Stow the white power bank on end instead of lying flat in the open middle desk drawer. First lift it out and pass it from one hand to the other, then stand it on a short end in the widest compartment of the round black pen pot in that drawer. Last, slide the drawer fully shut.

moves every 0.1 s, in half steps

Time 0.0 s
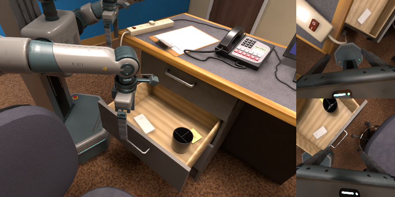C544 R486643364500600500488500401128e402566353 L456629490500600500488500401128e488582566

R499498503500500500466 L499498503
R500498515 L494488501e493484503
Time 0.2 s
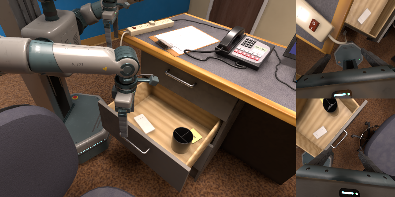C544 R486643364500600500488500401110e402566353 L456629490500600500488500401128e488582566

R504498533498502501500 L488470499499502498500e479458507
R506498565498504501500 L480442494498502496500e466434502
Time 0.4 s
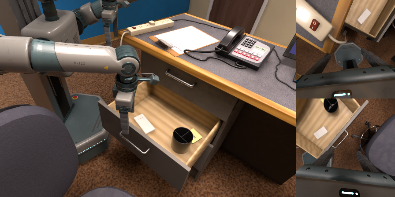C544 R486643366500600500488500401094e402565353 L455627490500600500488500401128e487580566

R512496597496508502500 L471412489498504495500e458422494
R514498618497512503500e552468545 L468396486495506493500e454420485
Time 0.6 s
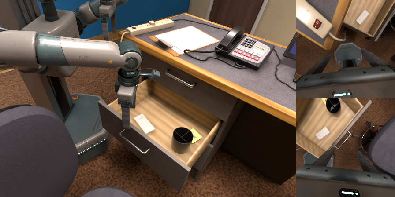C544 R487643374499600499486499401094e404563356 L453620489502600499487500401128e484574566

R516498626500516504500e562484536 L466392482497506493500e445410489
R513500619502522505500e562504523 L471400480497506493500e443416490
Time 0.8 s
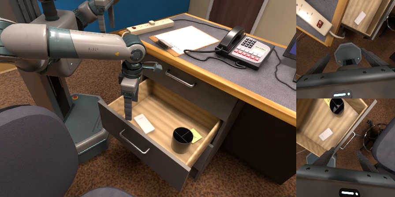C544 R488643381498600498483498402094e409560359 L451614488503600498485499401128e480568565

R510500607505528507500e557512516 L481412476497506493500e450430485
R505498592510534509500e552520508 L489428474498506495500e463452479
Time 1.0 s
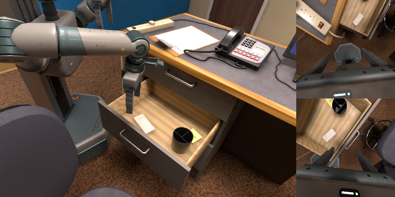C544 R489643389496600499476498403094e413561361 L449607486505600498484499401128e475561564

R505496581513538510500e544518507 L497442473498504495500
R503496573516542511500e539518505 L502450471498504495500e474468476
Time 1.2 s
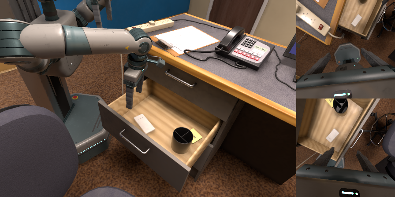C544 R490643397493600504464501407094e416562361 L449601483507600497482498402128e473558562

R501496567516546511500e536522502 L504454470498504495500e468462481
R500496565516546512500e531528497 L506456469498504495500e464460483
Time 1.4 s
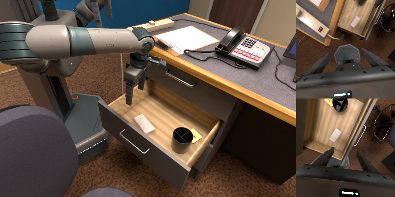C544 R490643402491599508453503412094e419563362 L450598481508600497481498402128e471555560

R500496565516548512500e532532493 L504458470498504495500
R502496565516546512500e529528496 L506458469498504495500
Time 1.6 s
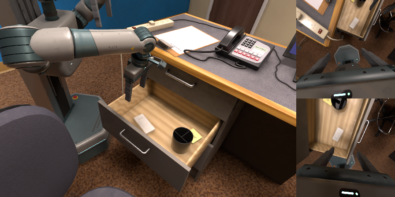C544 R490642407489598514442505418094e421565361 L450594478509600496480498402128e468552559

R505496566516546511500e525516502 L507458471498504495500
R504496564516546511500e520514502 L507458471498504495500e476478475
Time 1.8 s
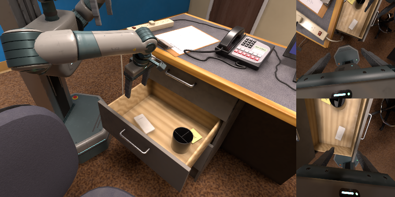C544 R491642412488597519433506426094e423567361 L451591475510599496479498402128e466550557

R503496562514544511500e519518498 L506458473499504494500e467468479
R502496554513538510500e517522495 L505464476499504494500e465468485
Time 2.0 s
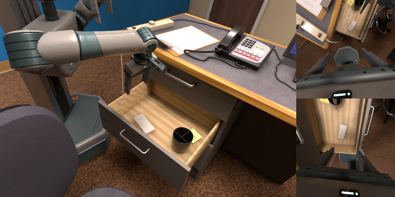C544 R491642415488597523426507433094e424568361 L451589474511599495478498402128e464548555

R501496541510528507500 L503472481
R501498528506518504500 L501482488498502496500
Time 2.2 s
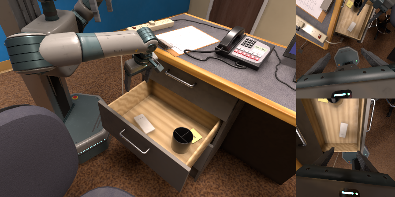C544 R491642419488595527419507441094e425569361 L452586472513599495477498403128e461545554

hold
hold
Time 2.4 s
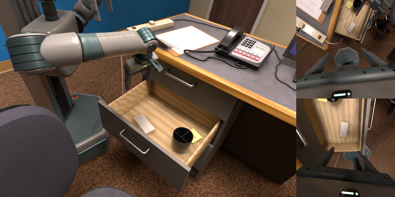C544 R492642421488595528418507443094e425569361 L452586471513599495477498403128e460545554

hold
hold
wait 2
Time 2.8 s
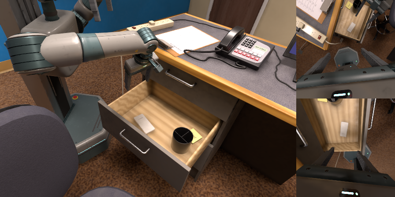C544 R492642421488595529418507443094e425569361 L452585471513599495477498403128e460545554

R497496503 L498498505
hold
hold
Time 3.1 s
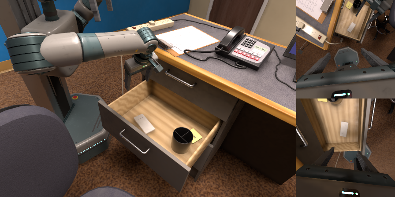C544 R492642421488595529418507443094e425569361 L452585471513599495477498403128e460545554

R497496503 L497498503
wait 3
R498504501 L497504503
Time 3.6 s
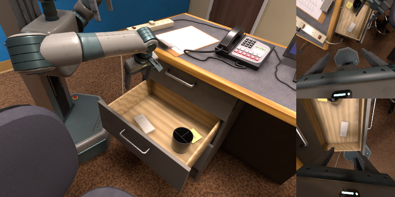C544 R491642421488595529418507443094e425569361 L452585471513599495477498403128e460545554

R498512501e504518498 L497512503e502516499
R498524501e504532498 L497524503e502528499
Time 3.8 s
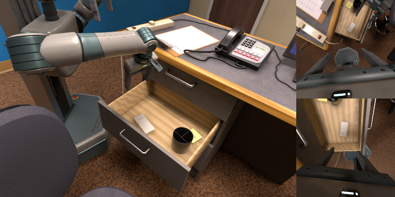C544 R491642421488595529418507443094e425570361 L452586471513599495477498403128e460545554

R498538501e502546499 L499538503e500544500
R498548501e503554501 L498550501e502554499
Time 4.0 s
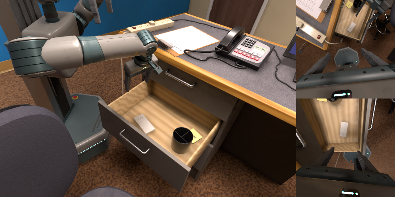C544 R491645421488595529418507443094e425573361 L452589472513599495477498403128e460548554

R499560503e504560500 L498560501e504560500
R499566503e504562500 L499568503e507564501
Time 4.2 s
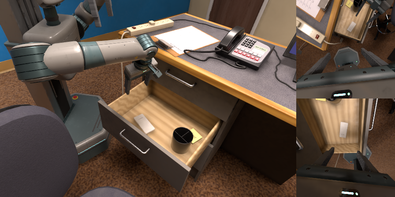C544 R491650421488595529418507443094e425577361 L452593471513599495477498403128e460552554

R499566503e504562500 L499566503e506564499
R499562503e504562500 L499562503e504564500
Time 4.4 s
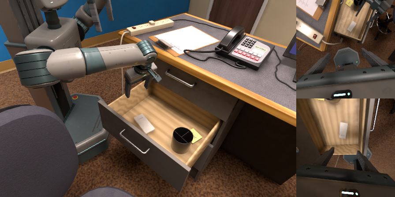C544 R491655421488595529418507443094e425582361 L452599471513599495477498403128e460557554

R499558503e503562501 L497558503e502562499
R498560501e503564501 L496560502e504564498
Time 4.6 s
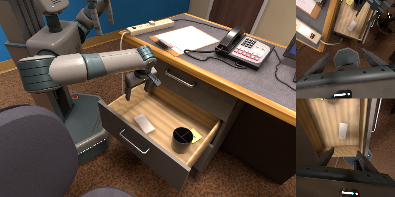C544 R491660421488595529418507443094e426586361 L452603471513599495477498403128e461561554

R498558501e503562501 L497558503e502564499
R498558501e503564501 L499560503e502564499
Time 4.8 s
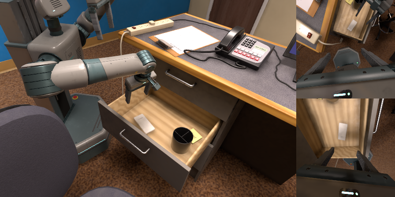C544 R491663421488595529418507443094e425591361 L452607471513599495477498403128e461566554

R499558503e503564501 L499560503e502564499
R499560503e503564501 L499562503e502564499
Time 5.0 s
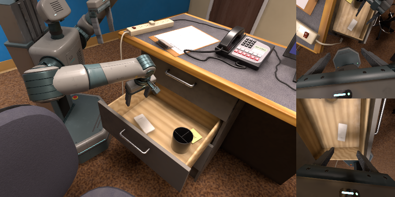C544 R491669421488595529418507443094e425596361 L452613472513599495477498403128e460571554

R499560503e503564501 L496562502e504564498
R498558501e503562501 L496558502e504562498
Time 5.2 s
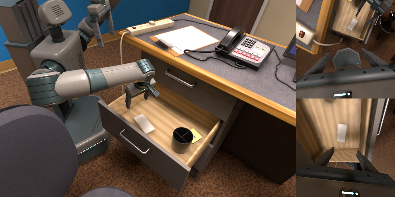C544 R491674421488595529418507443094e425600361 L452617472513599495477498403128e460576554

R498558501e503562501 L498558501e504562498
R498558501e503562501 L499558503e504562498
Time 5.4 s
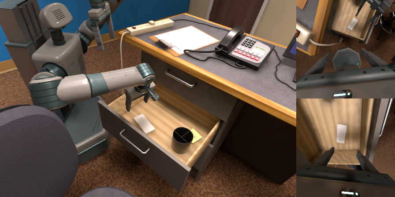C544 R491678421488595529418507443094e425605361 L452621471513599495477498403128e460580554

R499558503e503562501 L499560503e502562499
R499556503e503562501 L499558503e502562499
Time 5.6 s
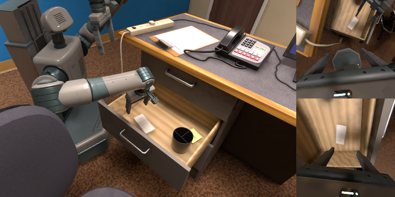C544 R491683421488595529418507443094e425610360 L452627471513599495477498403128e461585554

R499558503e503562501 L499558503e502562499
R498558501e503562501 L499558503e502562499
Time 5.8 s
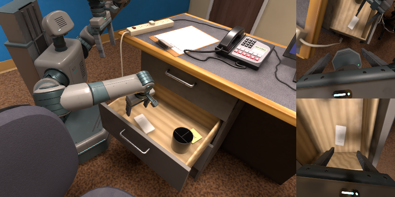C544 R491688421488595529418507443094e426614360 L452631471513599495477498403128e460589554

R498556501e503562501 L498558501e502562499
R498558501e503562501 L498558501e504562498
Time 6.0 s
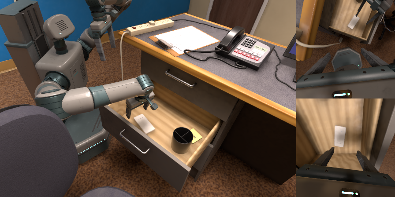C544 R491693421488595529418507443094e426619360 L452636472513599495477498403128e460594554

R499556503e503560501 L496556502e504562498
R499552503e503558501 L497554503e502560499
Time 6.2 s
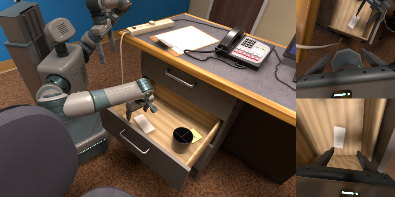C544 R491697421488595529418507443094e425623360 L452640471513599495477498403128e460598554

R499546503e501556502 L499548503e499558498
R498534501e501548502 L499536503e497548499
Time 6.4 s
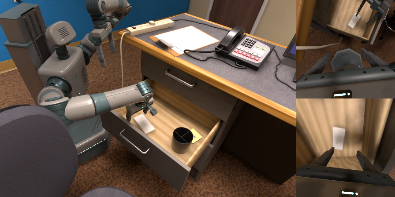C544 R491701421488595529418507443094e425628361 L452644472513599495477498403128e460603554

R498522501e501534502 L498524501e499534498
Re503518501
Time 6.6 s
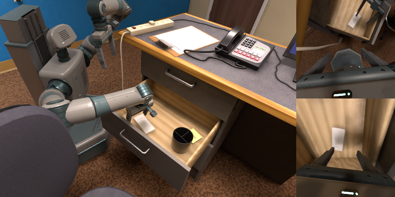C544 R491703421488595529418507443094e425631361 L452647472513599495477498403128e460606554

hold
hold
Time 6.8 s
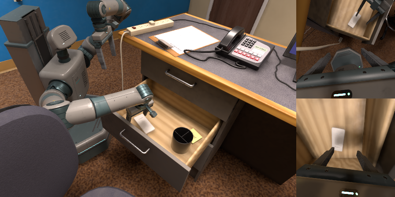C544 R491704421488595529418507443094e425632361 L452647471513599495477498403128e460607554

L499500503
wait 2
E499499
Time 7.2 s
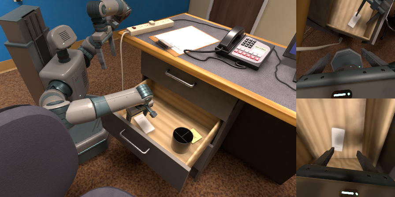C544 R491704421488595529418507443094e425632361 L452647471513599495477498403128e460607554

E492484
E478456
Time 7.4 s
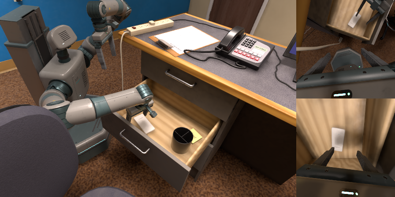C544 R491704421488595529418507443094e425632361 L452647472513599495477498403128e460607554

E461421
E447392
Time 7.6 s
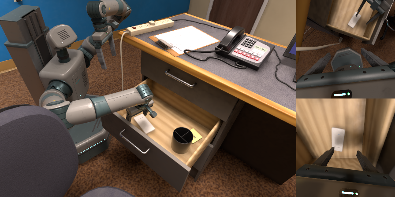C544 R491704421488595529418507443094e425632361 L452647472513599495477498403128e460607554

E440377
E441381
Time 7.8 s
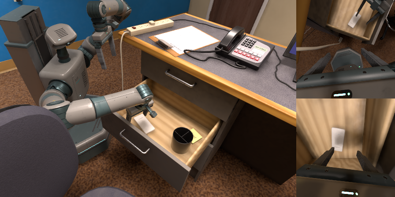C544 R491704421488595529418507443094e425632361 L452647471513599495477498403128e460607554

E451402
E468436
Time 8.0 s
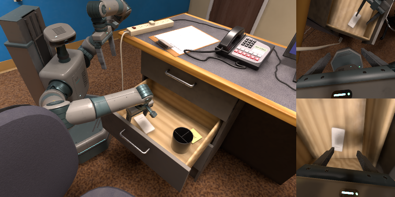C544 R491704421488595529418507443094e425632361 L452647472513599495477498403128e460607554

hold
hold
